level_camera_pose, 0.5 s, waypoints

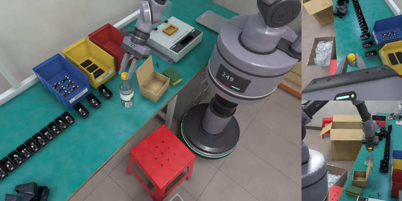R -92 679 597, -37 82 -44, -76 0 65, 31. Camera 1644, 2 83 56, 100 -2 0
R477670399463582456424500565031

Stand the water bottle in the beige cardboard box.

R477665399463582456424500565000
